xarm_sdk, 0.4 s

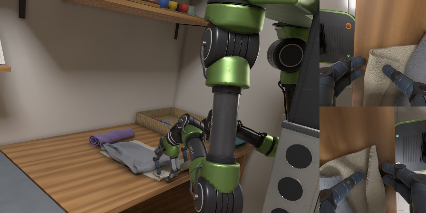R 337 -109 22, 6 0 -100, -100 4 -6, 32, tips 0 -25 145, 12 24 146, -12 24 146. L 333 75 23, 5 0 -100, 100 1 5, 32, tips 0 25 145, 12 -24 147, -12 -24 146. Base. Camera -284 892 533, 62 -75 -23, -74 -66 13
right.set_servo_cartesian([336.7, -108.6, 22.0, -176.8, 0.3, -92.6])
right.set_gripper_position(213)
right.move_thumb(0.0, -24.9, 145.2)
right.move_index(11.5, 23.9, 146.5)
right.move_middle(-11.5, 23.7, 146.2)
left.set_servo_cartesian([333.3, 75.1, 23.4, 176.9, 0.2, 90.8])
left.set_gripper_position(214)
left.move_thumb(0.0, 24.8, 145.2)
left.move_index(11.5, -24.1, 146.6)
left.move_middle(-11.5, -24.2, 146.5)
base.move(0.0, 0.0, 0.0)

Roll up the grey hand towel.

right.set_servo_cartesian([337.5, -108.5, 15.6, -176.8, 0.3, -92.6])
right.set_gripper_position(174)
right.move_thumb(0.0, -20.1, 144.1)
right.move_index(11.5, 20.9, 146.0)
right.move_middle(-11.5, 20.5, 145.6)
left.set_servo_cartesian([333.8, 75.0, 18.3, 176.9, 0.2, 90.8])
left.set_gripper_position(167)
left.move_thumb(0.0, 19.5, 144.1)
left.move_index(11.5, -19.6, 146.0)
left.move_middle(-11.5, -20.0, 145.9)
base.move(0.0, -0.1, 0.0)
